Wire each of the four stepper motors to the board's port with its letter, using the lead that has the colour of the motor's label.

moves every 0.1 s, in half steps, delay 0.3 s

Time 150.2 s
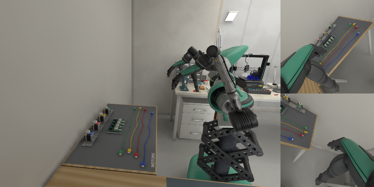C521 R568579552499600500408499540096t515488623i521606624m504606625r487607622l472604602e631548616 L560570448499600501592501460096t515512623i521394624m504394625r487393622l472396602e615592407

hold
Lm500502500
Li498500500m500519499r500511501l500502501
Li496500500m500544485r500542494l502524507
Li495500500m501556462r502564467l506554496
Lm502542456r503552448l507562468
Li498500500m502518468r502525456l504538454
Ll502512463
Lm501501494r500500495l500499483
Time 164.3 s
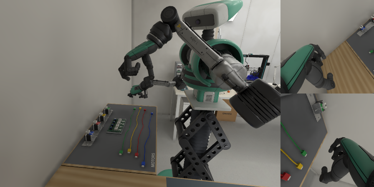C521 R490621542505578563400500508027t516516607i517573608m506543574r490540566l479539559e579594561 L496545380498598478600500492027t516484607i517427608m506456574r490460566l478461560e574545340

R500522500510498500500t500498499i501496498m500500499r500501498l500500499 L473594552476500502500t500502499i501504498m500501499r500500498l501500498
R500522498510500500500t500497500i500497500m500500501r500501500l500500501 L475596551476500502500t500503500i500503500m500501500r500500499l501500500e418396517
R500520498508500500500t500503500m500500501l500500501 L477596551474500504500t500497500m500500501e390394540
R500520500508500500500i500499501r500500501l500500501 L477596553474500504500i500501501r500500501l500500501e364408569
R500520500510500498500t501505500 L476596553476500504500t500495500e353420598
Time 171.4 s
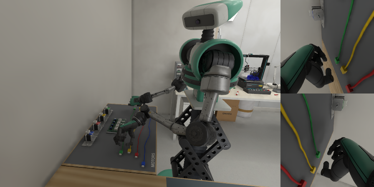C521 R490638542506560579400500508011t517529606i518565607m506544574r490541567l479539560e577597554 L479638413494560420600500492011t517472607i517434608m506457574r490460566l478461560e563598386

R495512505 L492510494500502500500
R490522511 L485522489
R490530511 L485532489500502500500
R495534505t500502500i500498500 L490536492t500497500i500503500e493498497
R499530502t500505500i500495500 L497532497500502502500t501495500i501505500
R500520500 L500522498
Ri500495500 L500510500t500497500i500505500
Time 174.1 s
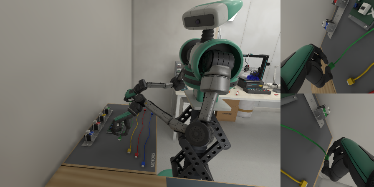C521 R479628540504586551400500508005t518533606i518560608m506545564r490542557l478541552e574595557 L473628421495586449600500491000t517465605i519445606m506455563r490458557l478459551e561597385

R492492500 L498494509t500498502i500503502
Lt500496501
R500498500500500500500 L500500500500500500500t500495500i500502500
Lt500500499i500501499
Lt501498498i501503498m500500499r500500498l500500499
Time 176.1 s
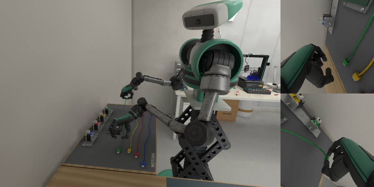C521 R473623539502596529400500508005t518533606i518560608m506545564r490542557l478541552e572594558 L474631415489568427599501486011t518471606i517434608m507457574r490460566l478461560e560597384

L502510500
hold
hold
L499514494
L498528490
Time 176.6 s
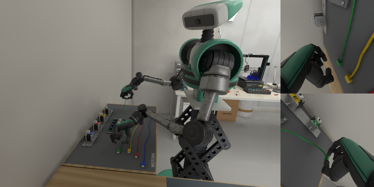C521 R473623539502596529400500508005t518533606i518560608m506545564r490542557l478541552e572594558 L474637415488560421599500485011t518471606i517434608m507457574r490460566l478461560e560598386

L500538490500502500500
L501540494t500497500i500503500
L500532498t500495500i501505500
L500520500500500500500
L500510502i501505500
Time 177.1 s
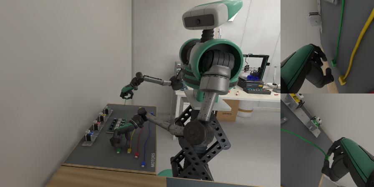C521 R473623539502596529400500508005t518533606i518560608m506545564r490542557l478541552e572594558 L474643414488560421599500485011t518471606i517434608m507457574r490460566l478461560e560598386

Lt500502500i499500500
Lt500501499i500502499m500500499l501500499
Lt501498498i501504498m500500497r500500497l501500498
Li501505498l501500497
Lt500499499i500502499m500500497r500500497
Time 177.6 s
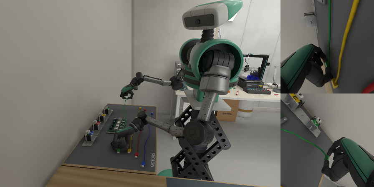C521 R473623539502596529400500508005t518533606i518560608m506545564r490542557l478541552e572594558 L473647414488560421599500485005t517468607i518439608m507457574r490460566l478461560e561598387

Lt500498500i500503500m500500497r500500497l500500498
Lm500500497r500500497l500500498
R498498500 L500496500i501504499m500500497l500500498
R491496498 L500482502502500500500t500497499i501504498m500500497r500499497l500499498
R482492494496500501500 L499462504506500499500t500496498i501505497m500500497l500499498e495494487
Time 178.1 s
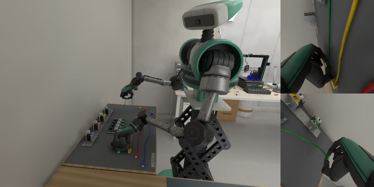C521 R473623539502596529400500508005t518533606i518560608m506545564r490542557l478541552e572594558 L474647414488560421599500485004t518468605i518440607m507457570r490460563l479460556e561598387

R474488494490500500500 L495446514518500498500t500495498m500500497r500499498l500499498e494492485
R470484495484500502500 L493438522530498497500r500499498l500499498e497494486
R468484495480500503500 L492440529536498496500i501506497m500499498r500499498
R468486495478500503500 L492448529536498496500m500499498l500499498
R470486497478500503500 L490456529536498498500r500499499
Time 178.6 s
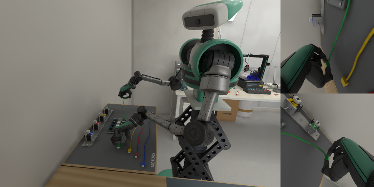C521 R468621538502597525400500508005t518533606i518560608m506545564r490542557l478541552e569594557 L473639416488567427599500485004t518467606i518440608m507456565r490459558l478459553e560597385

R473488498476500502500 L490462529536498498500t500495498m500499499r500499499
R475490498476500502500 L491466531536500498500
R475492498476500504500 L491470531536500496500t500494497i501507497
R475492498478500503500 L491474531538498495500t501494497
R475492498478500503500 L491476531538498497500
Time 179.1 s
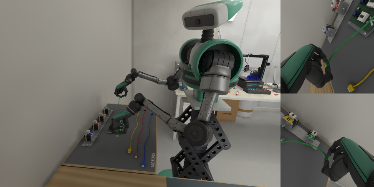C521 R461618536501600505400500508005t517533606i518560608m506545564r490542557l478541552e564593555 L471627425492588452599502486005t517467606i518440608m507455563r490458556l478458551e560597385

R475494500476502502500 L493482532536498498500
R475496500476502502500 L495484532536498496500
R475498500478500503500 L496488534536500496500t500493497
R477500497478500503500 L496492536538500497500i501508496
R475502500478500503500 L499496537538498497500
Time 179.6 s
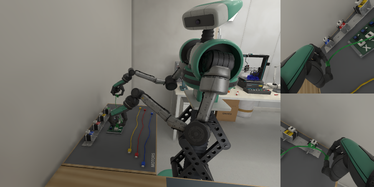C521 R454616535499599484400500508005t517533606i518560608m506545564r490542557l478541552e560593553 L469622434495599484599503488005t518467606i518440608m507455563r490458556l478458551e560598388

R475504500476500502500 L499498537536498496500i502508496
R475508500476500502500 L499502537536498496500
R474510496478502503500 L499506539536498498500t501492496
R476516495478502503500 L497512542538498497500i501509495
R477518491478500503500 L496518542538500497500
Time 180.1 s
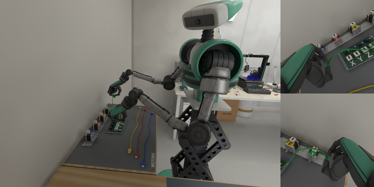C521 R447616534497593464400500508005t517533606i518560608m506545564r490542557l478541552e556591551 L468620445499599517599503490005t517467606i518440608m507455563r490458556l478458551e563600392

R477522489478500503500 L494528543536500498500
R476524487478502503500 L491536541534498498500t501491496
R480526486484502502500 L489546540530498497500i502510494
R485524487490500500500t500502499r500501500 L485552534524500496500
R487520487 L486546526514500499500e487496499
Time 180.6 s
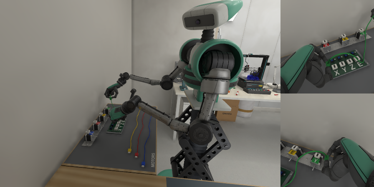C521 R441621531495584446400499508005t517533606i518560608m506545564r490542557l478541552e551590547 L467625457501588548600503492005t517467606i518440608m507455563r490458556l478458551e567603397

R489516490498500500500 L490536517e482494484
R496508493 L496520507e489494486
Le497498495
L500498500
hold
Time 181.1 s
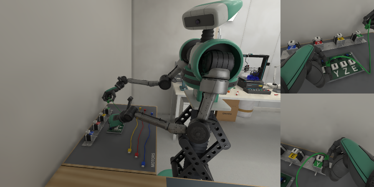C521 R437626528495580440400500508005t517533606i518560608m506545564r490542557l478541552e547589544 L464636465502580560600503493005t518467606i518441608m507455563r490458556l478458551e565603399

R500500500
hold
R497500497 L500500502
R493498489 L499500513
R491500478499502502500 L497502523
R487502472497502503500 L497504530502500500500
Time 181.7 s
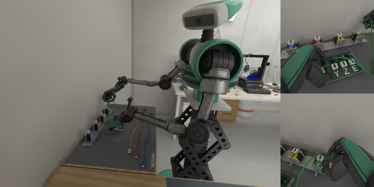C521 R437626528495580440400500508005t517533606i518560608m506545564r490542557l478541552e547589544 L464636465502580560600503493005t518467606i518441608m507455563r490458556l478458551e565602398

R487506472 L497506530502502500500e485498508
R489506478498502500500 L497510523e483496496
R494510485498502500500e498500500 L496512511e488496491
R499512494e500498510 L499512504e495498495
R500510502e500496510 L500510502502500500500
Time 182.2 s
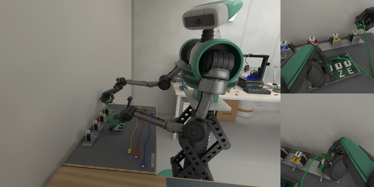C521 R434627522493579439400498509005t517533606i518560608m506545564r490542557l478541552e546589541 L463637471502579561600503492005t518467606i518441608m507455563r490458556l478458551e563602401

R500508502e501498504 L502510501
R500510500 L502508500
L502508500
Rt499503499i501495497
Rt499504498i501494496r500501499l500500499
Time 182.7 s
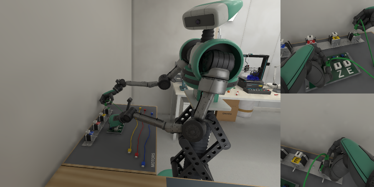C521 R433629521492578438400498510005t518533606i518560608m506545564r490542557l478541552e545588542 L463640472502579562600503492005t518467606i518441608m507455563r490458556l478458551e561602400

Rt499505498i501493496m500500499
Rt500509496i502490494m501500500 Lt501487494i503513493l501500501
R500504498500496500500t501517491i503483489m500500501r500499501l501500501 L500506502500504500500t502480488i504520487m500501501r500500501
R500504498500494500500t502523486i505478484m500500501r500499500 L500506502500508500500t502475484i504523483m500500501
R500506498500492500500 L500506502500510500500r500499500
